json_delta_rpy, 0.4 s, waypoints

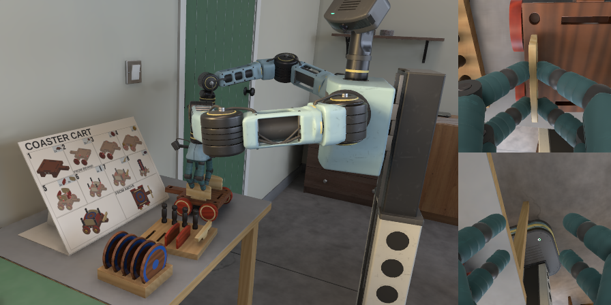R 561 -224 158, 1 -1 -100, -30 -95 0, 47, tips 19 -32 131, 19 32 131, -19 31 131, -19 -31 131. L 465 96 105, -1 1 -100, -6 -100 -1, 0, tips 19 6 130, 19 -9 130, -19 -8 131, -19 8 130. Base. Camera 91 1117 533, 26 -92 -28, -96 -28 5

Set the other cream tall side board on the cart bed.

{"right": {"position": {"x": -0.1, "y": 0.2, "z": 0.1}, "index": {"index_x": 0.0, "index_y": -0.1, "index_z": 0.1}, "middle": {"middle_x": 0.0, "middle_y": -0.2, "middle_z": 0.0}, "ring": {"ring_x": 0.0, "ring_y": 0.0, "ring_z": 0.1}}, "left": {"position": {"x": -0.4, "y": 1.2, "z": -4.5}, "rotation": {"roll": 0.1, "pitch": 0.1, "yaw": 0.0}, "thumb": {"thumb_x": -0.1, "thumb_y": -25.1, "thumb_z": -16.0}, "index": {"index_x": 0.0, "index_y": 37.8, "index_z": -30.3}, "middle": {"middle_x": 0.0, "middle_y": 39.8, "middle_z": -33.2}, "ring": {"ring_x": 0.0, "ring_y": -37.0, "ring_z": -29.0}}, "base": {"forward": 0.0, "left": -0.1, "turn_left": 0.0}}
